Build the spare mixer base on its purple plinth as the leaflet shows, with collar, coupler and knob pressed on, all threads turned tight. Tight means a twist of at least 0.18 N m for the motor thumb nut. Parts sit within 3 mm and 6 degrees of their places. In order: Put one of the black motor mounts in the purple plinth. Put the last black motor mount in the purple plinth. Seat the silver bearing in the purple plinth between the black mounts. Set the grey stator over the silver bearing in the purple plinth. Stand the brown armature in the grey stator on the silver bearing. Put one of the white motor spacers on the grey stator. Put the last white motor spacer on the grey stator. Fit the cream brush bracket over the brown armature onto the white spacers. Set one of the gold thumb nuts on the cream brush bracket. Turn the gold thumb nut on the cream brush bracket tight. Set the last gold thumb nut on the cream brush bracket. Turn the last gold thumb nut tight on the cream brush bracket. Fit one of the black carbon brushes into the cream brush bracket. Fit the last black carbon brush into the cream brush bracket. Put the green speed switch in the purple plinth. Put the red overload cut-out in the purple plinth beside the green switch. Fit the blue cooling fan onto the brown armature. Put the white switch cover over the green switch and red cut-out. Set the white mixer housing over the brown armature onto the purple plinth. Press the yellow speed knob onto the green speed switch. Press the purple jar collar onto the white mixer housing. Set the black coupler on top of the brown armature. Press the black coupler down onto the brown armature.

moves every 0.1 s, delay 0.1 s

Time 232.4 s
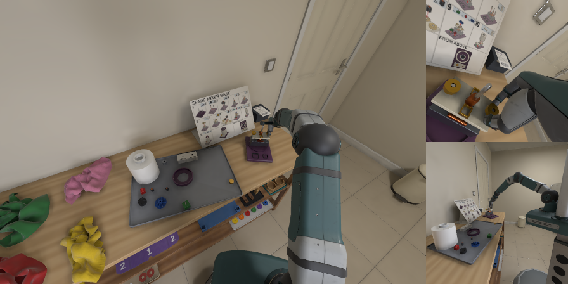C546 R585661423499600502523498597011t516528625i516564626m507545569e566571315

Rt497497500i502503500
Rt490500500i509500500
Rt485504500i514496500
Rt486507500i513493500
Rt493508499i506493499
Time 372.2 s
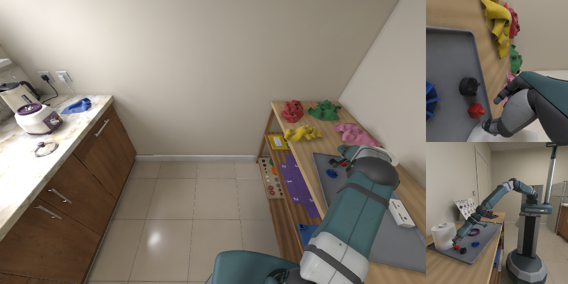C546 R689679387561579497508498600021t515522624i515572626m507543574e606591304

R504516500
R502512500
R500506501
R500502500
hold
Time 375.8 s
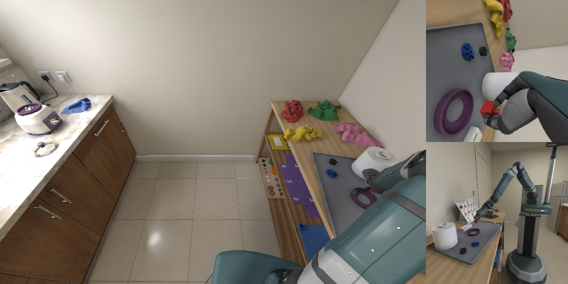C546 R679661333560579486527497596008t515529624i515560625m507545563e597553279

R493480456499506501500
R494481458499506500500
R495484464500505500500
R496488472500505500500
R498494483
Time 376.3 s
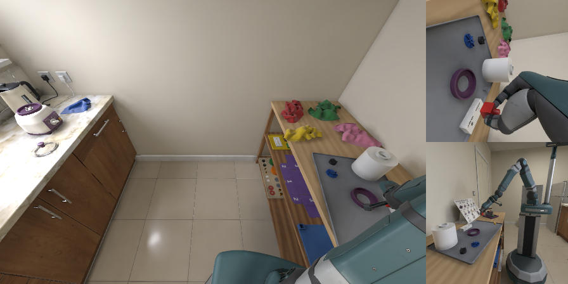C546 R675651312558579480536498593008t515529624i516560625m507545563e587542266

hold
hold
hold
Rt505526491 B499500500
B493500501
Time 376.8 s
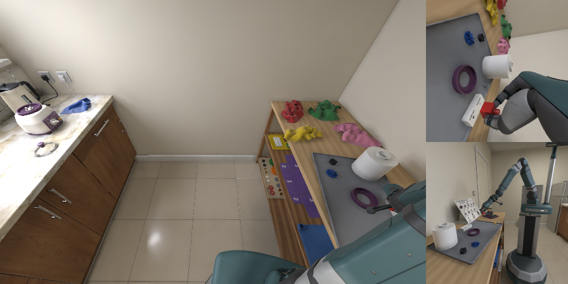C546 R674650309557579478538498593008t515529624i516560625m507545563e585541264

B481500504
B468500507
R499498497500500500500 B456500510
B447499512
B441499514
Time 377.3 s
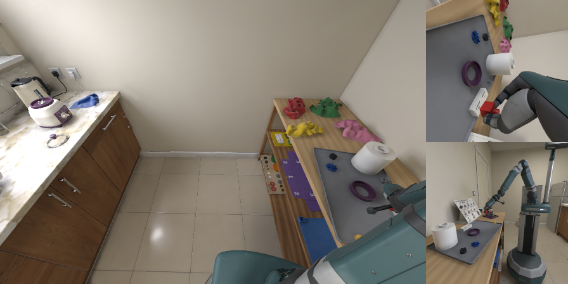C546 R674650309557579478538498593008t517530624i515560625m507545563e585541263

B438499513
B438499512
B441499512
Rt502526490 B447499511
B456500509
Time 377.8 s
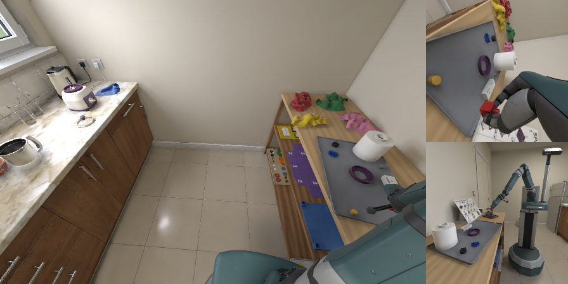C546 R674650309557579478538498593008t517530624i515560625m507545563e586541267

B467500506
R501501502 B479500504
hold
Rt501525490i505475489
hold
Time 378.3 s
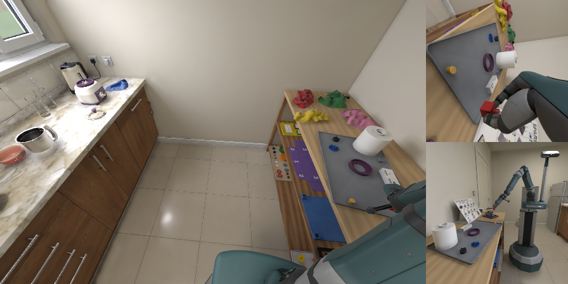C546 R674650309557579478538498593008t517530624i515561625m507545563e586541264

hold
hold
hold
hold
hold
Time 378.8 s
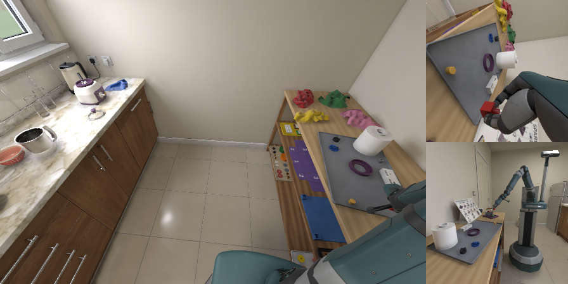C546 R674650309557579478538498593008t516530624i515561625m507545563e585541264

R500500498
R500501490500502500500
R500504479500504500500
R500513469500505500500
R501522462499507500500
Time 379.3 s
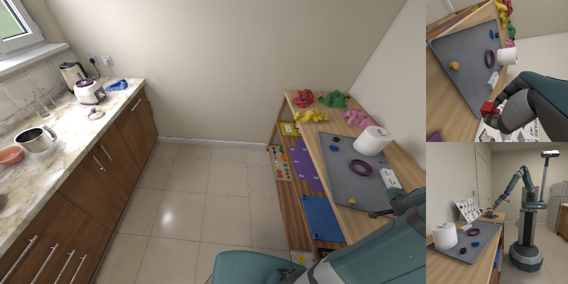C546 R674651304556579477540498592008t516530624i515561625m507545563e585540262

R501526459499508500500
R501527457499508500500
R501527457499508500500
R501527458499508500500
R501525461499508500500
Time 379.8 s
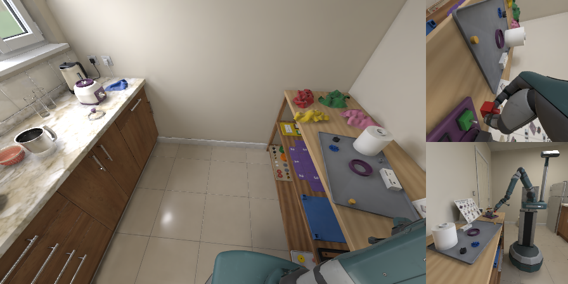C546 R674666281552579467554499584008t516530624i515561625m507545563e594544259

R501522464499507500500
R501517471500506500500
R501512479500505500500
R500506488
R500502496
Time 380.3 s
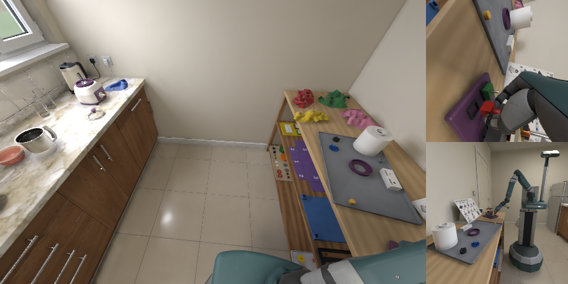C546 R674676266548579461563500578008t516530624i515561625m507545563e602549255

R500500499t501525491i505474489
hold
hold
R500503500499499500500
R500507500498498500500
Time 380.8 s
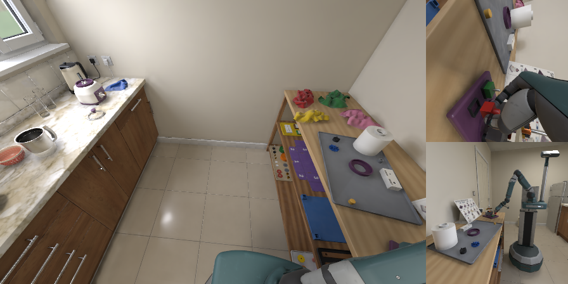C546 R674676265548579461563500578008t515530624i515561625m507545563e603550255

R501508500498498500500
R501506500498498499500
R500503501
R499501501500500500500
hold
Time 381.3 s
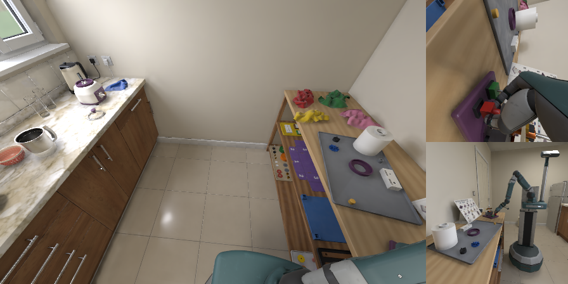C546 R674679265550577460561502580008t515530624i515561625m507545563e605552256

hold
hold
R500500500
hold
hold
R499501500
hold
R500500500
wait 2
R500501500501501500500
R500501501502501499500
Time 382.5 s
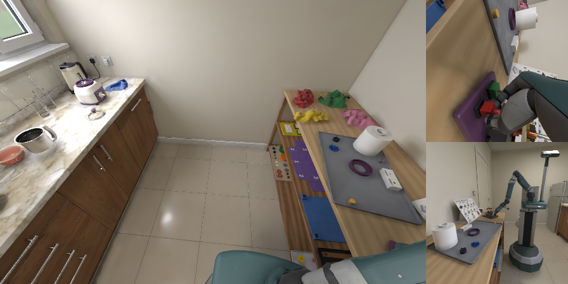C546 R674679265549577460561502579008t515530624i515561625m507545563e606552256

R500501501
R500502500501501500500
R500503500
R500504500
R500504500
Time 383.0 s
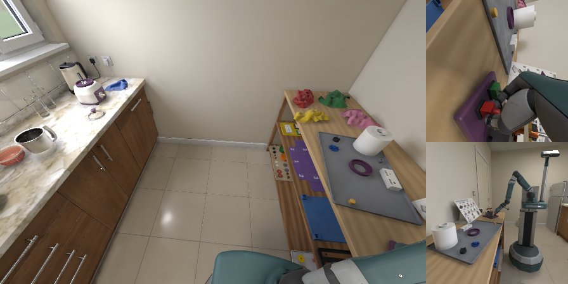C546 R674680265549578461562500578008t515530624i515561625m507545563e607553256

R500503500
R500503500
R500503500
R500502500
hold
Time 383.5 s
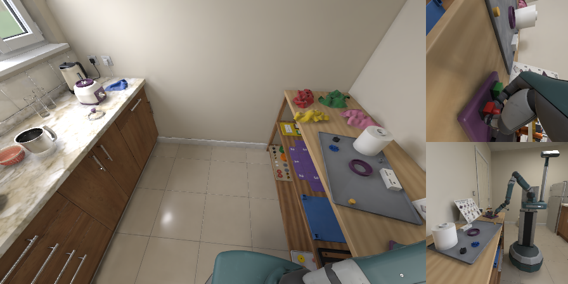C546 R674682265549578461562500578008t515530624i515560625m507545563e608554256

hold
Rt501513496i502487495
Rt501500500i500499500
Rt500498500i500502500
Rt500496500i500504500
Rt500496500i500506500m500500502
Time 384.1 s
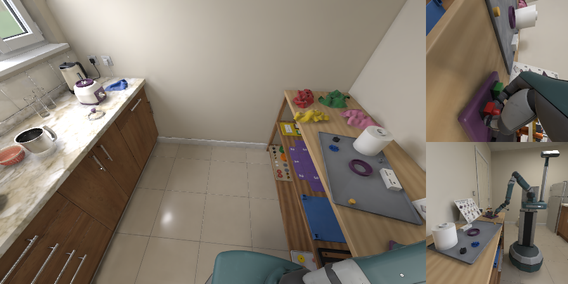C546 R674682265549578461562500578011t515528624i515562626m507545563e608554256

Ri500506500m500499505
Rt500499500i500503500m500499504
Rt500501500m499499507
Rm499500506
Rm500500502
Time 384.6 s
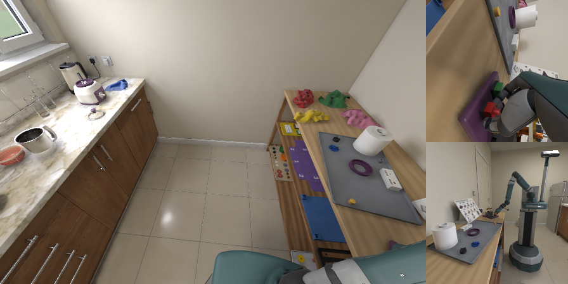C546 R674682265549578461562500578017t515524624i515568626m507544568e608554256

Rm500500502
Rm500500502
hold
R500493501
R499480502
R495469508500498500500
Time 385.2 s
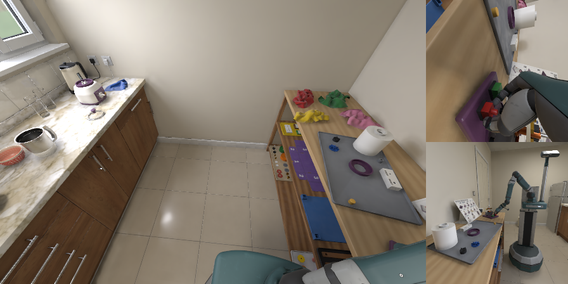C546 R674681266549578461562500578015t515525624i515568626m506543574e607554256

R490464518500495499500
R485468530500492500500
R481478539500490500500
R479486543500489500500
R478490546500488500500
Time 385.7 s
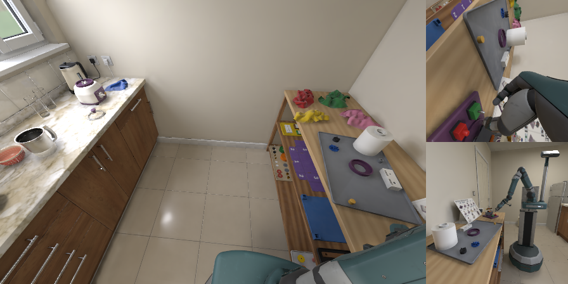C546 R667665280554578468551500586015t515525624i515568626m506543574e592543257

R476492547500488500500
R475493546500488500500
R473492545500488500500
R469492544500488501500
R466492542500487500500
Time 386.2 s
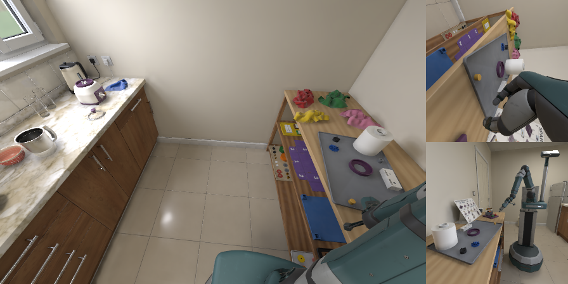C546 R655660304560577481531500595015t515525624i515568626m506543574e583539263

R463492539500487500500
R462492537501488500500
R461492536501488501500
R461492536500487501500
R462493535500487500500
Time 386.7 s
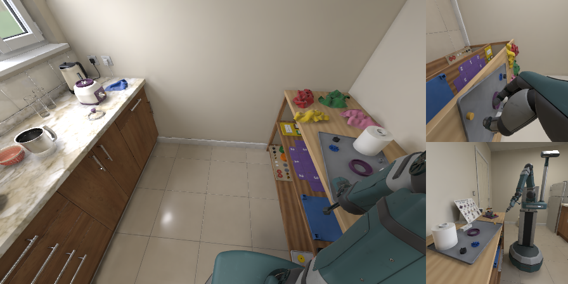C546 R636655324563578495508500600015t515525624i515568626m506543574e573537266

R466494531501489500500
R472495525501491501500
R481497517500494501500
R491499509
hold
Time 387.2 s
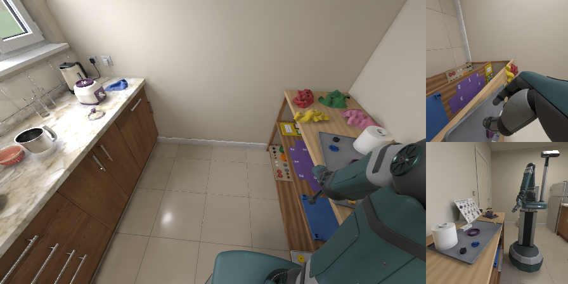C546 R622653337563578505492500600015t515525624i515568626m506543574e567535267

R499500501
hold
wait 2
B504500501
B510500503
R500500501 B517500506
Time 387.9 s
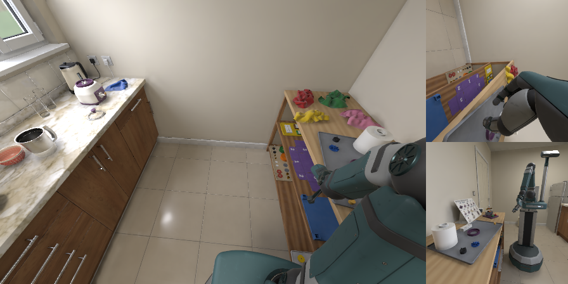C546 R622653338562578505492500600015t515525624i515568626m506543574e567536267

B524500509
B531500511
B537500512
B543501515
B548501517
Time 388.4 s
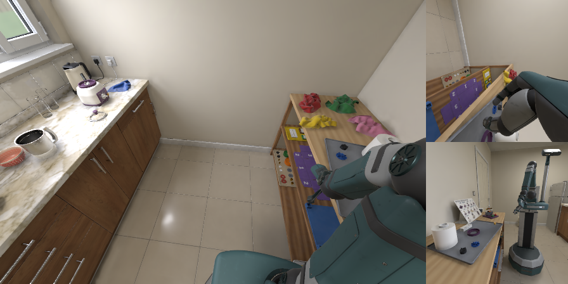C546 R621653338562578505492500600015t515525624i515568626m506543574e567535267

B553501518
B559501519
B563501522
B566501523
B568501524
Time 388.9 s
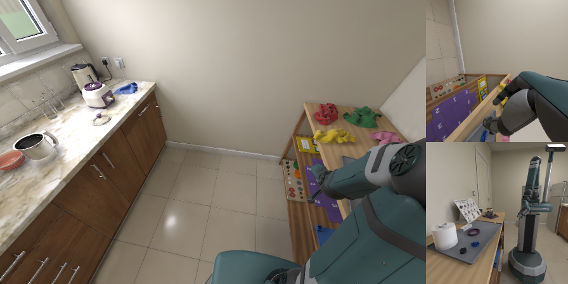C546 R621653337562578505492500600015t515525624i515568626m506543574e566535267

B570502525
B571502525
B572502524
B572502524
B571502524
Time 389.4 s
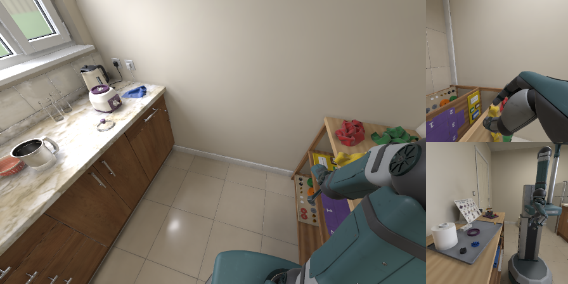C546 R621653337562578505492500600015t515525624i515568626m506543574e567535267

B569501523
B567501522
B564502523
B562502522
B557501519
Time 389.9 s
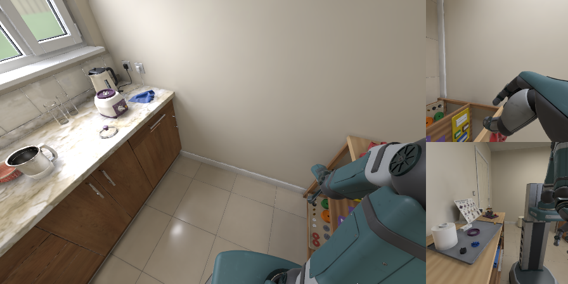C546 R621653337562578505492500600015t515525624i515568626m506543574e567535270

B552501516
B547501516
B542501514
B535501512
B528501510
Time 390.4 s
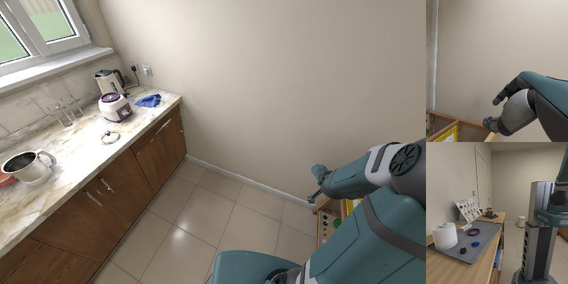C546 R621653337562578505492500600015t515525624i515568626m506543574e567535266

B522500506
B515500504
B508500503
B502500501
B499500496
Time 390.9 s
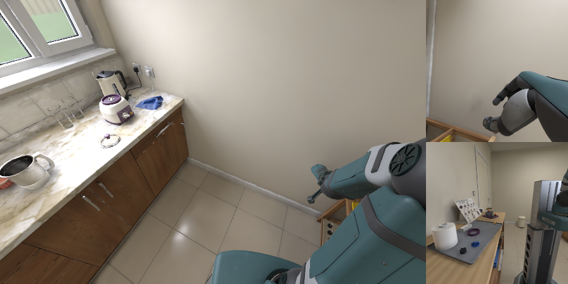C546 R621653337562578505492500600015t515525624i515568626m506543574e566535266

B499500491
B500500484
B500500477
R501500500 B500500470
B500500465
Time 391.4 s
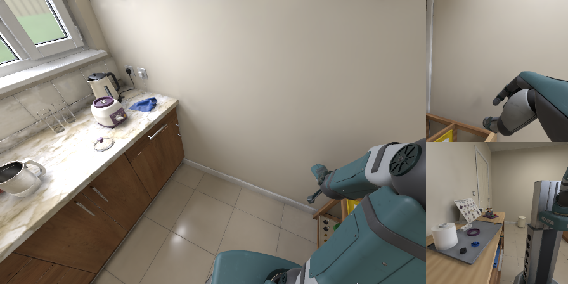C546 R621653337562578505492500600015t515525624i515568626m506543574e567535267

B500500460
B500500455
B500500449
B500500444
R501500499 B500500440
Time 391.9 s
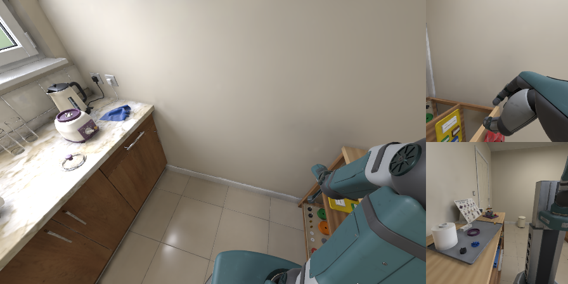C546 R622653337562578505492500600015t515525624i515568626m506543574e567535267

B501500436
B501500432
B500500428
B500500425
B500500423
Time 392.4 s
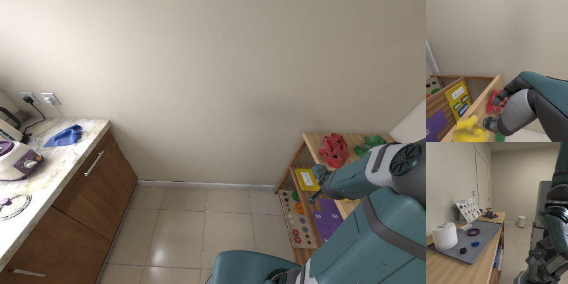C546 R622653337563578505492500600015t515525624i515568626m506543574e568535266

B500500420
B500500419
B500500416
B500500415
B500500414
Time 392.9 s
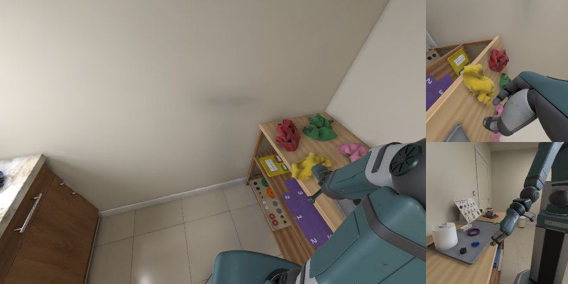C546 R622653337563578505492500600015t515525624i515568626m506543574e567535267

B500500414
B500500415
B500500416
B500500416
B500501417
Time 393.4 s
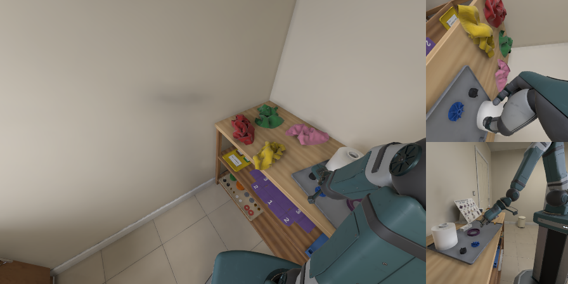C546 R622653337563578505492500600015t515525624i515568626m506543574e567535267

B500501419
B501501422
B501501425
B500501428
B500501432
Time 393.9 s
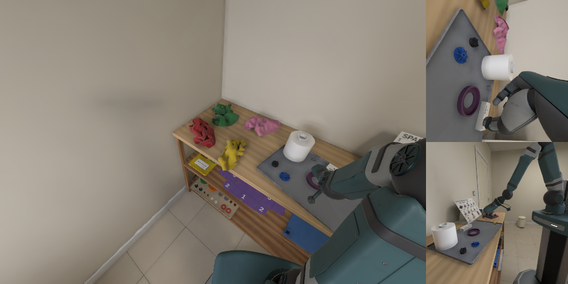C546 R622653337563578505492500600015t515525624i515568626m506543574e567535267

B500501435
B500501439
B500501444
B501501449
R500500500 B501501453
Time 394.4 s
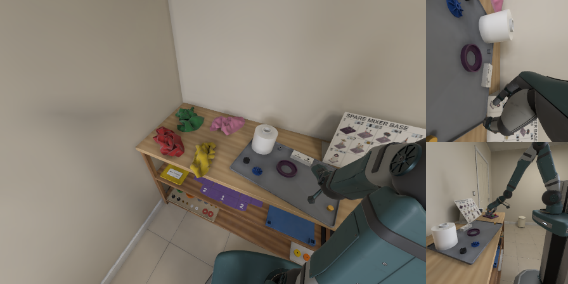C546 R622653337563578505492500600015t515525624i515568626m506543574e567535267

B500501458
R500500500 B500501464
B500501470
B501501475
B501501481
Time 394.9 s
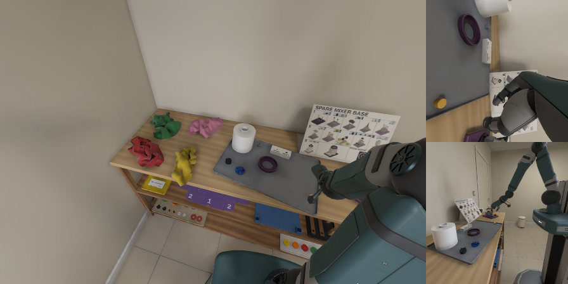C546 R622653337562578505492500600015t515525624i515568626m506543574e567535267

R500500500 B500501487
R499500500 B500501493
hold
hold
hold
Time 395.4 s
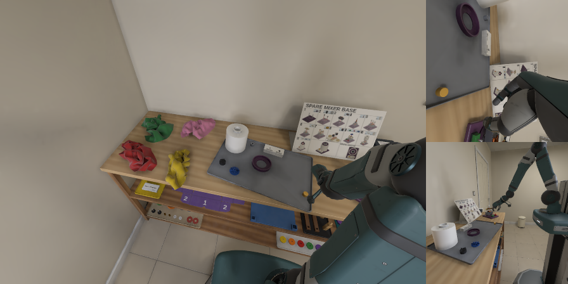C546 R621653337562578505492500600015t515525624i515568626m506543574e567535267

hold
R489502505501500503500t500494500i500506500 B500500500
R477506511502500507500t500482500i500518500
R467508515503500510500t500480500i499519500
R461510518503500512500i500513499
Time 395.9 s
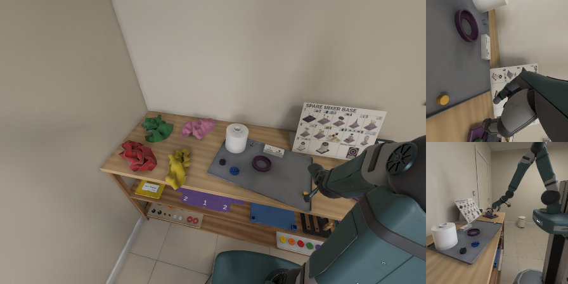C546 R618654339560580506492498600021t515522624i515572626m506543574e566536268

R457511520503500513500
R456511521502500513500i500502500
R455511521502500513500
R455511521501500513500
R455511521501500513500
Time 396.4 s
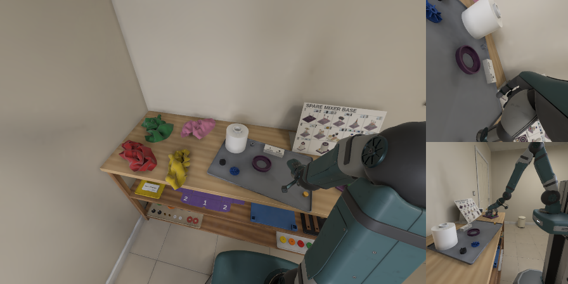C546 R594660350539592510494491599047t515504624i515590625m506543574e563537274

R455511521500501512500
R455511522500501512500
R455511521499501512500
R455511521499502512500
R455511521499503512500
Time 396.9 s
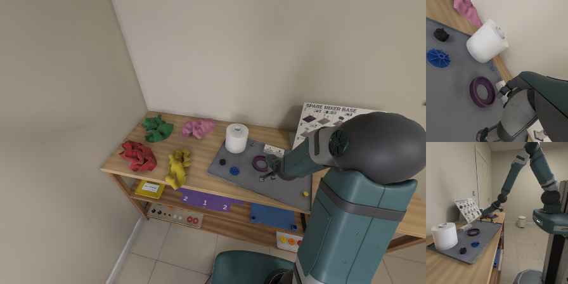C546 R570667361517598509498491600047t515504624i515589626m506543574e558541284

R455511521498503512500
R455511521497503511500
R458512519497503510500
R463512517498503509500
R472513513499503507500
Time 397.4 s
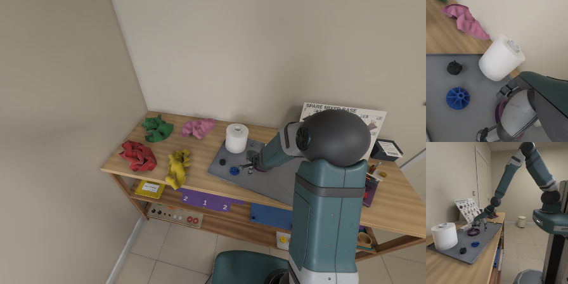C546 R547673372497600504505496600047t515504624i515589626m506543574e551547294

R481513508499502504500
R490508504499501502500
R496503501500500501500
hold
hold
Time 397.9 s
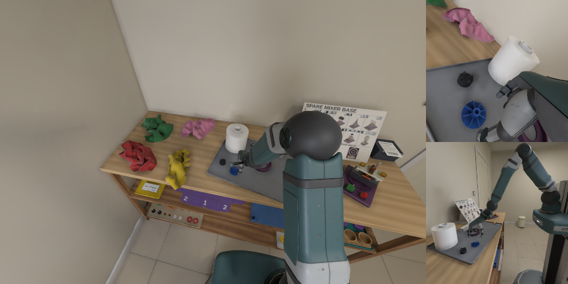C546 R538678377490599502508498600047t515504624i515589626m506543574e548552300

R498503500501505504500
R496508500502509508500
R495511500502510509500
R495512500502510509500
R496512500501509508500
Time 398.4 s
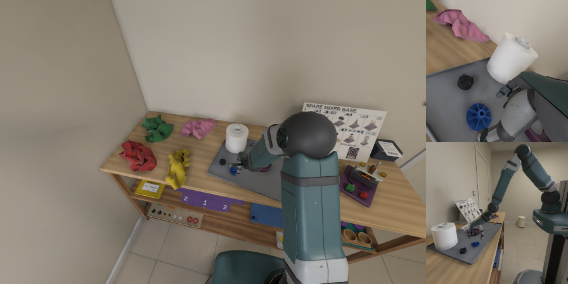C546 R536681377481598506518497598047t515504624i515589626m506543574e547554302

R497513500501508507500
R498513500501505505500
R499511500501503502500
R500507500500501501500
R500502500
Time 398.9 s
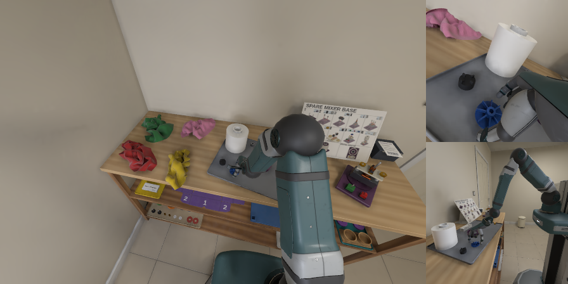C546 R534688377471595511530498595047t515504624i515589626m506543574e546559307

hold
hold
Rt500506500i500496500
hold
Rt500505500i500496500
Rt500505500i500496500
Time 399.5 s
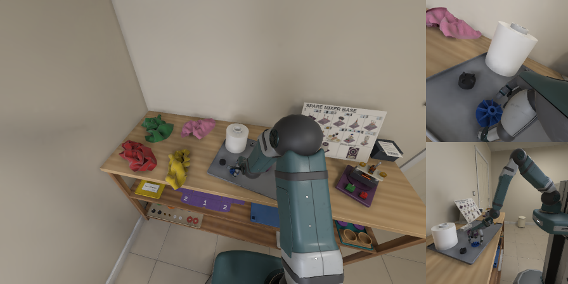C546 R534688377471595511531498595043t515507624i515587626m506543574e546559307

Rt500504500i500496500
Rt500504500i500496500
Rt500503500i500496500
Rt500503500i500495500
Rt500503500i500495500
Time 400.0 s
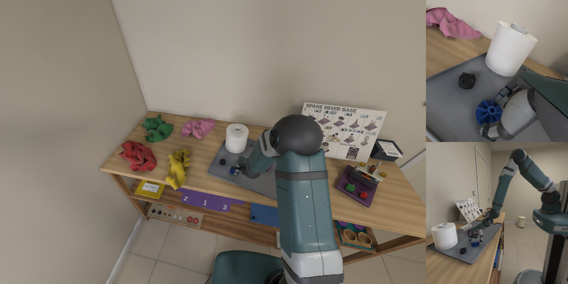C546 R534688377471595511531498595034t515514624i515581626m506543574e546559307

Rt500504500i500495500
Rt500504500i500494500
Rt500504500i500494500
Rt500504500i500494500
Rt500504500i500494500
